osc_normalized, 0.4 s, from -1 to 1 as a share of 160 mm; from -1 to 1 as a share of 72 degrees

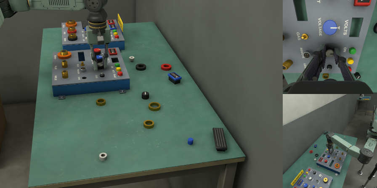R 682 105 71, 0 0 -100, 95 -31 0, 23. Base. Camera 220 -1000 664, 43 74 -52, 87 -50 1

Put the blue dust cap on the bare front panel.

[0.000, 0.000, 0.000, 0.000, 0.000, 0.000, 0.45, 0.000, 0.000, 0.000]
